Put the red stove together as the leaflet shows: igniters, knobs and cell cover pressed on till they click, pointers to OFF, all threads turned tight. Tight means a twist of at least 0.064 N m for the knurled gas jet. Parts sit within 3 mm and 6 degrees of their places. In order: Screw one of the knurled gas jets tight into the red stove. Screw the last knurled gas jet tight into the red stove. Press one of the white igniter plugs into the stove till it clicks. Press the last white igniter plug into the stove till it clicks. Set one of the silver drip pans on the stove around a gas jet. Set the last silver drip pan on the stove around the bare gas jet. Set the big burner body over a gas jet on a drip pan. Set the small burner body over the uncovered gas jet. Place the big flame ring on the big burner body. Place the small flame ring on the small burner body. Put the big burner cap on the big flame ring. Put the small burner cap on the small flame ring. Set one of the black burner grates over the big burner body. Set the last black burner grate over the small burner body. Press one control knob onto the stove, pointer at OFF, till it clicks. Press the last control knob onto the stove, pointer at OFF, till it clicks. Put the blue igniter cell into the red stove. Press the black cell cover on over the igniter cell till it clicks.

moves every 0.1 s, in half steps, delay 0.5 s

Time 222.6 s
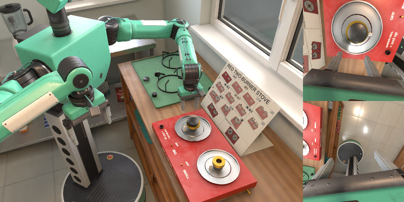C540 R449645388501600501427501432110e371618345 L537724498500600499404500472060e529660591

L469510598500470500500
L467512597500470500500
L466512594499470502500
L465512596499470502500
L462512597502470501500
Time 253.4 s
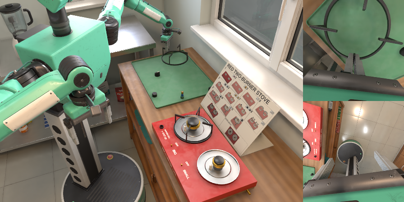C540 R449645389501600501427501432110e371618345 L519742676500600501454501411004e447631651

L508444411
L510466401
L511482399e505490498
L511488395e516498499
L511488395e518498499
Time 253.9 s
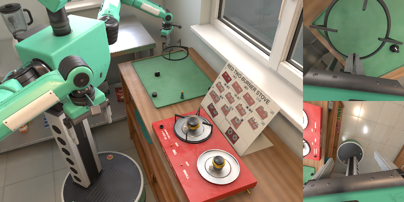C540 R449645389501600501427501432110e371617345 L519727671500600500453500411004e440626650

L511488395e527502499
L508488396e527502499
L508488396500498500500e533506500
L511486395e542514499
L511488395e547518499
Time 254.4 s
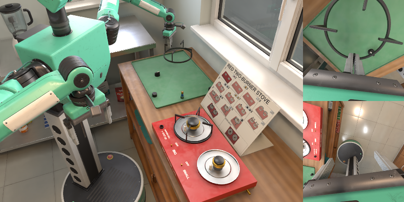C540 R449645389501600501427501432110e371618345 L522719644500600500454500411004e440620650

L510488397e553520495
L510488397e561522493
L510488397e563528492
L510488397
L510488397
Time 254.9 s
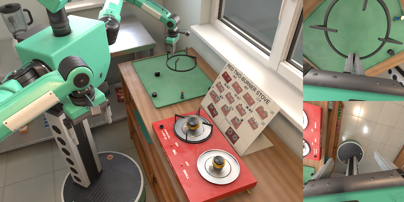C540 R449645389501600501427501432110e371617345 L525717615499600501455500411004e449621649

L511488395
L511488395
L510488397499500497500
L510488397
L511488395
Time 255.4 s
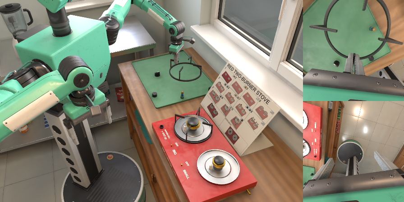C540 R449645389501600501427501432110e371618345 L529715586499600500455500411004e466628647

L511488395
L512488398
L511488399e582530426
L510488397e580522420
L510488397e575524413
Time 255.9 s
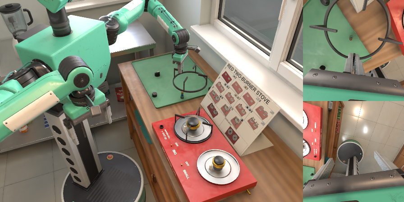C540 R449645389501600501427501432110e371618345 L532712557500600501455500411004e489639638

L510488397
L510488397
L509488399
L512486398497500497500
L512488398
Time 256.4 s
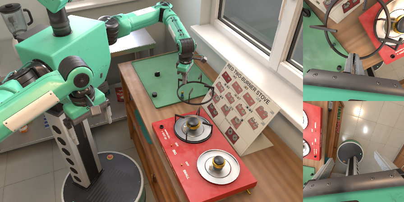C540 R449645389501600501427501432110e371618345 L536710528500600500455500411004e513648619

L510488397e538504398
L510488397
L512486398
L512488398
L511488399
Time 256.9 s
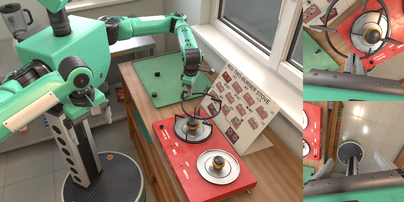C540 R449645388501600501427501432110e371617345 L539708499500600500455500411004e529654592

L511488399
L511488399e502490395
L512492398e495490395
L513500400e488498391
L511524408499498497500e481508401
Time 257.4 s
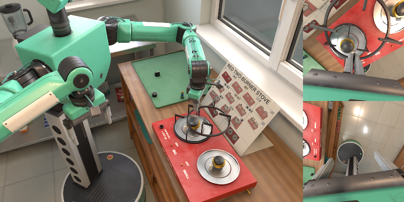C540 R449645388501600501427501432110e371617345 L542705470500600500455500411004e537656563

L511548424e478518413
L507572451e479532440
L505582476e483536466
L503568493
L503546503
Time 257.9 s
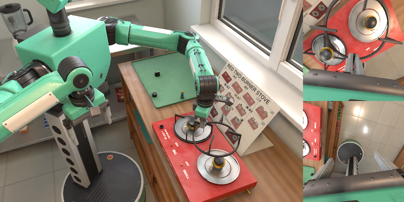C540 R449645388501600501427501432110e371617345 L545705441500600500455500411004e537655535

L502522505498500499500
L498506504
hold
hold
hold
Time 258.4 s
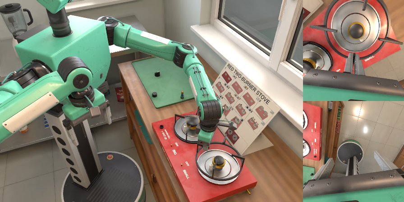C540 R449645388501600501427501432110e371617345 L547723428500600500456500410004e532662520

hold
L501496507
L501494507
hold
L500496504
hold
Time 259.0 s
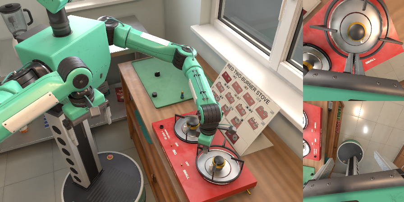C540 R449645388501600501427501432110e371617345 L547726428500600500456500410004e532664520

hold
L499512502
L499526502
L498526504
L498520504
L498516504
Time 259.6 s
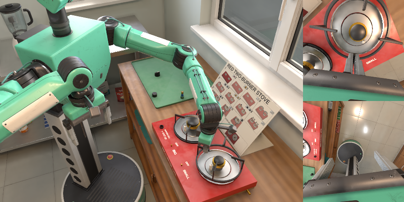C540 R449645388501600501427501432110e371617345 L547726429500600500456500410004e532664521

L499512502
L499506502
hold
hold
L498500504500502500513
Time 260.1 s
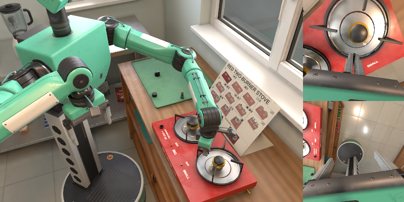C540 R449645388501600501427501432110e371617345 L547732429500600500456500410004e531667521

hold
L499500502500500500500
L499498502
L498484504
L498460504
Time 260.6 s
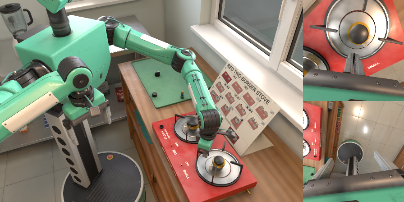C540 R449645388501600501427501432110e371617345 L547734429500600500456500410004e530668521

L496440518500498500510
L491430544500494500500e522466543
L488444574500492500500
L486476597500490500500
L483502609500486500500
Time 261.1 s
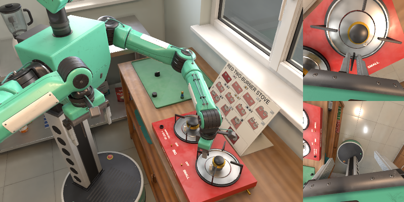C540 R449645388501600501427501432110e371617345 L547732429500600500455500410017e530667520

L480510612500486500500
L479508609501486503500
L479508609501486503500e496500599
L480508612500486500500
L478510611500486500500
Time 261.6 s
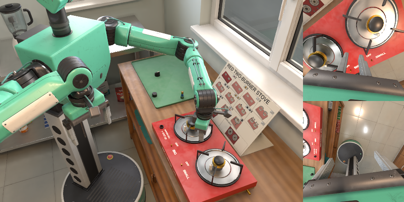C540 R449645388501600501427501432110e371617345 L545720446500600500462500408027e536662536

L476510610502486501500
L477508608502486501500
L477508608499486502500
L476508606499488502500
L475508607502488501500e459474595
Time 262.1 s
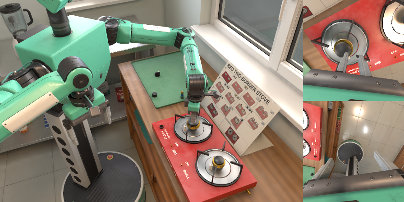C540 R449645388501600501427501432110e371618345 L539722475501600500475500403027e536663566

L473508607502486501500
L473506607500486500500
L472508604500486500500
L472508604500486500500
L472508604500488500500
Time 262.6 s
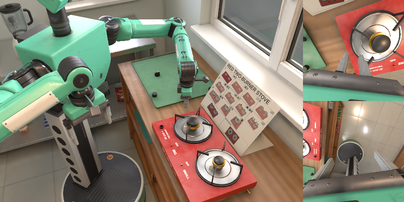C540 R449645388501600501427501432110e371618345 L533725505500600499487499401027e527661595

L471506606502488501500
L470506603502486501500
L470506603500486500500
L470508603500486500500
L469508602500486500500
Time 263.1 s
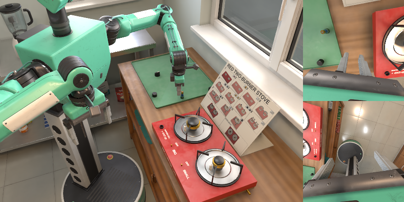C540 R449645388501600501427501432110e371618345 L527728534500600499500499400027e510652621

L468506604500486500500
L469506602500488500500e418446526
L468508604500488500500
L467508601500486500500
L466508603499486502500
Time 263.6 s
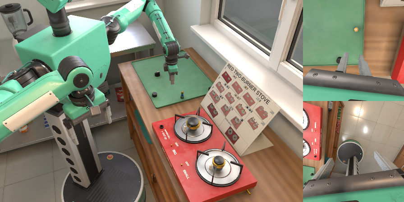C540 R449645389501600501427501432110e371618345 L519730563500600500513500401027e487637640

L467506601500486500500
L466506603500486500500e438462500
L464508602502486501500e443470500
L462512602502486501500
L466528588500488500500
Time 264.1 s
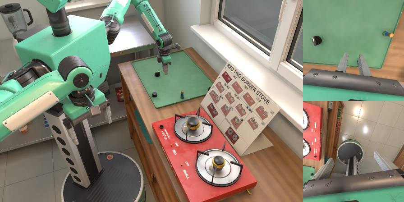C540 R449645389501600501427501432110e371617345 L510732592500600500526499403027e463621647

L476554568500492500500
L485564542500496500500
L494554519
L498534505
hold
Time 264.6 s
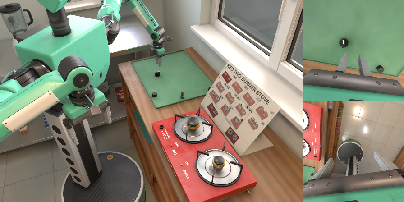C540 R449645389501600501427501432110e371617345 L501735620500600500538500408027e447610647

L496500498
hold
hold
hold
hold
